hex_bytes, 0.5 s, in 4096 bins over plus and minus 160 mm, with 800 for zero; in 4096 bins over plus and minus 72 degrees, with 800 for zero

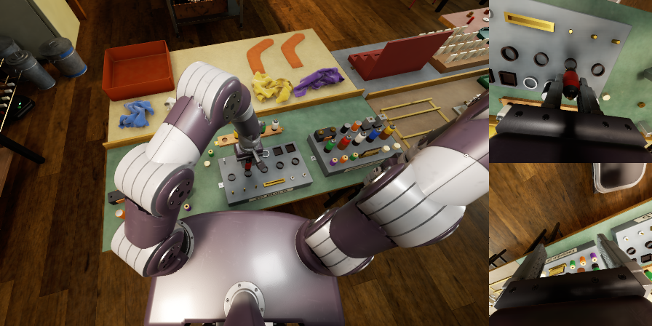R 452 621 257, 1 100 1, -100 1 0, 94. L 12 713 379, -1 100 1, -96 -1 -27, 29. Base. Head 0 62. Camera 859, 0 88 47, 100 0 0

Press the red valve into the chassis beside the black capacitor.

8008008008008008000008397F6833800800800CB4800800800800800
